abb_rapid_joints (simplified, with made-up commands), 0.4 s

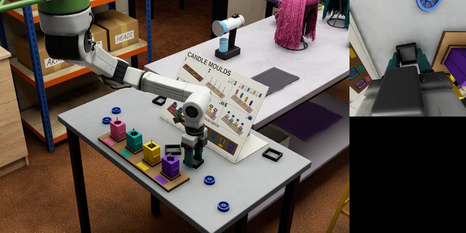R joints -38 51 102 97 -50 -85 14, 682 -164 876, 0 0 -100, -98 -20 0, 48. Torso joints 592. Base. Camera -291 -1131 1944, 57 62 -54, 74 -67 0
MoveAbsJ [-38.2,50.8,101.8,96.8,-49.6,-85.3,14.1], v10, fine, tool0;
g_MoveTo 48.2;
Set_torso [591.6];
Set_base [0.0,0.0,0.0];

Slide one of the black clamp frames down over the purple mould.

MoveAbsJ [-38.5,51.5,101.3,98.7,-50.3,-86.8,13.3], v20, fine, tool0;
g_MoveTo 37.7;
Set_base [0.2,0.0,0.0];
